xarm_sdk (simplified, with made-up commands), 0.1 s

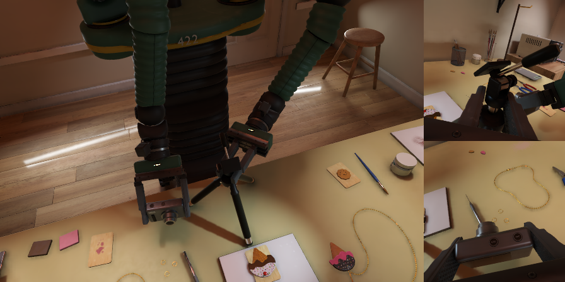R 549 -164 855, 69 -9 -72, -13 -99 0, 94. L 531 4 928, 66 -74 -17, -75 -67 0, 29. Camera 927 -114 1458, -69 15 -71, 27 96 -6
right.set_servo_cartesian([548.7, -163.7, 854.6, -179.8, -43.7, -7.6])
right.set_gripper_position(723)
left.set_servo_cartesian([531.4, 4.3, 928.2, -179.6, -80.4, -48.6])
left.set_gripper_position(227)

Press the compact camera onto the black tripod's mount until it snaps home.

right.set_servo_cartesian([558.9, -146.8, 901.1, -179.8, -37.7, -6.7])
right.set_gripper_position(647)
left.set_servo_cartesian([530.9, 3.9, 927.8, -179.8, -80.3, -48.4])
left.set_gripper_position(0)
